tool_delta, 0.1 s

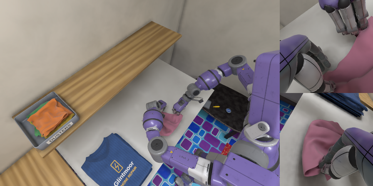R 284 996 484, 2 100 -3, -82 0 -57, 0, tips 14 43 124, 21 49 125, 3 49 125, -13 47 121. L 164 1012 510, 3 100 -3, -61 -1 -79, 30, tips 15 -25 124, 21 -69 126, 4 -69 126, -13 -70 122. Base. Camera 1826, 0 83 56, 100 0 0

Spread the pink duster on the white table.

R500500500t507540474i497475486m503487492r500500500 L500497511498500501501t500500500i500500500m500500500r500500499 B500500500
